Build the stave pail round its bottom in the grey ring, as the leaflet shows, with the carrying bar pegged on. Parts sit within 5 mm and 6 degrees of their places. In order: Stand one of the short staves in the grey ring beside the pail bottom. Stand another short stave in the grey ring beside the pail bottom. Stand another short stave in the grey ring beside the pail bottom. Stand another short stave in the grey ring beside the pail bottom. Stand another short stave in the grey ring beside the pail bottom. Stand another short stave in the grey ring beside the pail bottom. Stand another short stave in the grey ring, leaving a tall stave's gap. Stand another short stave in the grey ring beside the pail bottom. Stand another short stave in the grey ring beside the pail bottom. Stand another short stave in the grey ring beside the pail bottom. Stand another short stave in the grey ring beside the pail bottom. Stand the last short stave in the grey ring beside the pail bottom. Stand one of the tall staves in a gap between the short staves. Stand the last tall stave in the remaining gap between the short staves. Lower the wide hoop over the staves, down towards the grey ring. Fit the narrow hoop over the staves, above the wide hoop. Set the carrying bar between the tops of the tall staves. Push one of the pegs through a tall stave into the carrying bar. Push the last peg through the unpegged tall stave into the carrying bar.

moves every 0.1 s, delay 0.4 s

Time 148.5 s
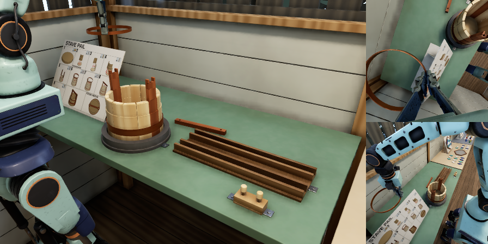C528 R421554565501600502501502400002e405458481

R519504437499506500500
R520504436500506500500
R521504436500506500500
R520504436499506500500
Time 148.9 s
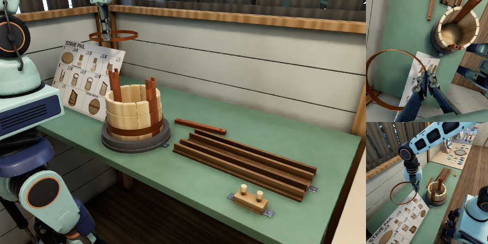C528 R429556537500600503492504400002e398449461

R520504437499506500500
R520504437500505499500e487500476
R520507438500505499500e494500476
R518511441499505500500e498501484
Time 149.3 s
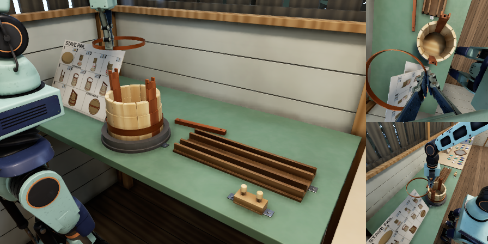C528 R437558509500600504483504401002e387446447

R514518457499504500500
R508525475
R504519489499501499500
R502508497
